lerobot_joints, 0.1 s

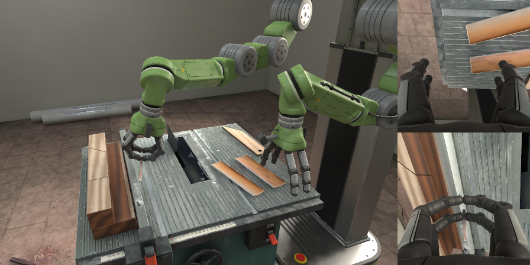R joints -25 47 29 22 129 110 -1, 684 10 88, 23 -18 -96, -95 16 -26, 0, tips 18 -8 130, 18 6 130, -18 9 131, -18 -8 131. L joints -2 -58 80 93 115 154 -153, 326 191 59, 0 0 -100, 0 -100 0, 126, tips 18 74 147, 18 -74 147, -18 -74 147, -18 74 147. Torso joints 520. Camera 751 731 495, -29 -86 -43, -95 32 -1
{"right_j1.pos": -24.9, "right_j2.pos": 46.8, "right_j3.pos": 28.9, "right_j4.pos": 22.2, "right_j5.pos": 129.3, "right_j6.pos": 109.7, "right_j7.pos": -0.6, "right_grip.pos": 0, "right_thumb_x.pos": 18.4, "right_thumb_y.pos": -7.8, "right_thumb_z.pos": 130.0, "right_index_x.pos": 18.4, "right_index_y.pos": 5.6, "right_index_z.pos": 129.9, "right_middle_x.pos": -18.4, "right_middle_y.pos": 9.0, "right_middle_z.pos": 130.8, "right_ring_x.pos": -18.4, "right_ring_y.pos": -8.4, "right_ring_z.pos": 131.1, "left_j1.pos": -1.7, "left_j2.pos": -58.4, "left_j3.pos": 80.1, "left_j4.pos": 93.3, "left_j5.pos": 114.9, "left_j6.pos": 153.8, "left_j7.pos": -153.4, "left_grip.pos": 100, "left_thumb_x.pos": 18.4, "left_thumb_y.pos": 74.0, "left_thumb_z.pos": 146.6, "left_index_x.pos": 18.4, "left_index_y.pos": -74.1, "left_index_z.pos": 146.5, "left_middle_x.pos": -18.4, "left_middle_y.pos": -74.1, "left_middle_z.pos": 146.5, "left_ring_x.pos": -18.4, "left_ring_y.pos": 74.1, "left_ring_z.pos": 146.5, "t1.pos": 519.6}

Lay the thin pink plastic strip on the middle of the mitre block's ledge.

{"right_j1.pos": -22.0, "right_j2.pos": 47.7, "right_j3.pos": 26.9, "right_j4.pos": 22.6, "right_j5.pos": 128.9, "right_j6.pos": 103.6, "right_j7.pos": -5.1, "right_grip.pos": 0, "right_thumb_x.pos": 18.4, "right_thumb_y.pos": -6.4, "right_thumb_z.pos": 129.3, "right_index_x.pos": 18.4, "right_index_y.pos": 3.6, "right_index_z.pos": 128.3, "right_middle_x.pos": -18.4, "right_middle_y.pos": 4.7, "right_middle_z.pos": 128.5, "right_ring_x.pos": -18.4, "right_ring_y.pos": -3.6, "right_ring_z.pos": 128.7, "left_j1.pos": -1.7, "left_j2.pos": -58.4, "left_j3.pos": 80.2, "left_j4.pos": 93.3, "left_j5.pos": 114.9, "left_j6.pos": 153.8, "left_j7.pos": -153.4, "left_grip.pos": 100, "left_thumb_x.pos": 18.4, "left_thumb_y.pos": 74.0, "left_thumb_z.pos": 146.6, "left_index_x.pos": 18.4, "left_index_y.pos": -74.1, "left_index_z.pos": 146.5, "left_middle_x.pos": -18.4, "left_middle_y.pos": -74.1, "left_middle_z.pos": 146.5, "left_ring_x.pos": -18.4, "left_ring_y.pos": 74.1, "left_ring_z.pos": 146.5, "t1.pos": 519.6}
